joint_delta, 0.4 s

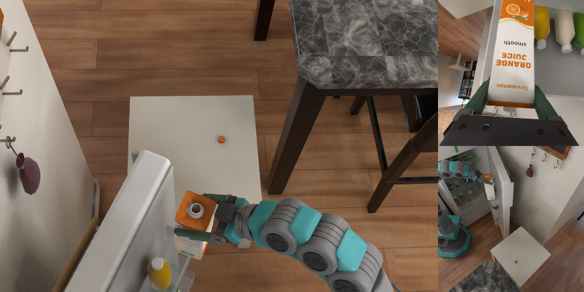R joints 17 1 -6 11 39 27 -20, 582 121 1071, 76 32 -57, -39 92 0, 68. Torso joints 196. Camera 323 388 2118, 27 -36 -89, -74 -67 5

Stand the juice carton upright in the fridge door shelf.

R482507492494510498507490
